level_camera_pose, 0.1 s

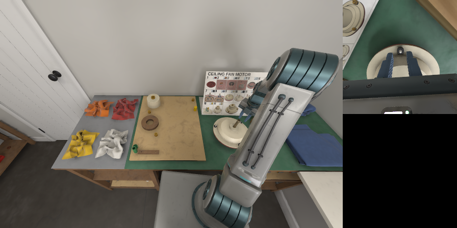R 442 612 477, 0 100 0, 64 0 -77, 26. Base. Camera 716, 0 77 64, 100 0 0
R610653369500600500564500423026 B500500500

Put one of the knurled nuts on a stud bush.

R604647371500600500564500423026
